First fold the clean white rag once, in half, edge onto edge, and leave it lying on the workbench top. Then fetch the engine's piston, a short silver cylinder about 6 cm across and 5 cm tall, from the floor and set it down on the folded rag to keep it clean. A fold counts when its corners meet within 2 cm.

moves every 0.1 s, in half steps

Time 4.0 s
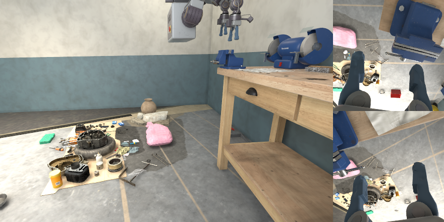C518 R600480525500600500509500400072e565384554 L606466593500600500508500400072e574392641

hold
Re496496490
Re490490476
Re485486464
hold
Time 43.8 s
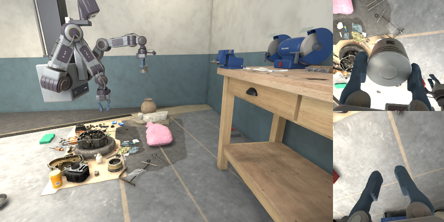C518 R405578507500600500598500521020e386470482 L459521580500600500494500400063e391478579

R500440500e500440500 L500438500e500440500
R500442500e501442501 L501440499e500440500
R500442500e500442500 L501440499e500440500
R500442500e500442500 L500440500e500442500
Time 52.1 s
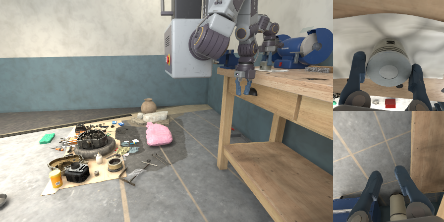C518 R585542438500600500597500522020e568433414 L646516511500600500496500400072e580451512

hold
hold
L500492500
L500478500
L499454499
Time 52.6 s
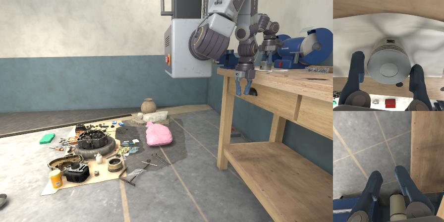C518 R585542438500600500597500522020e568433414 L646515511500600500496500400072e579451512

L496424499
L482406499
L459402497
L436410494
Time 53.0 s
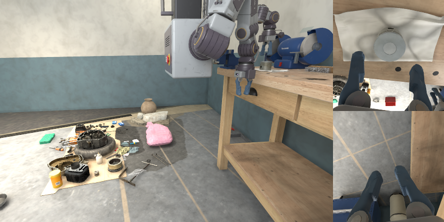C518 R585542438500600500597500522020e568433414 L644502511500600500496500400072e576446511

L416420492
L412434491
L422448492
L443464493
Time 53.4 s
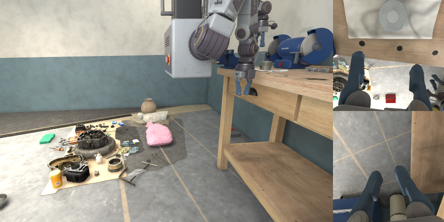C518 R585542438500600500597500522020e568433414 L630490509501600500496500400072e563436511

L466480495
hold
hold
hold
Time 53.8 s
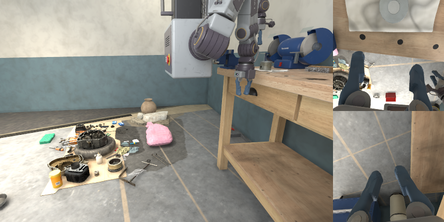C518 R585542438500600500597500522020e568433414 L627489509500600500496500400072e559433512

hold
hold
hold
hold
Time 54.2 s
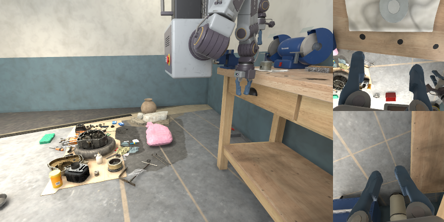C518 R585542438500600500597500522020e568433414 L627489509500600500496500400072e559433512

hold
hold
hold
hold
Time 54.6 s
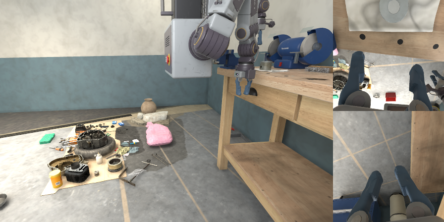C518 R585542438500600500597500522020e568433414 L627489509500600500496500400072e559433512

done
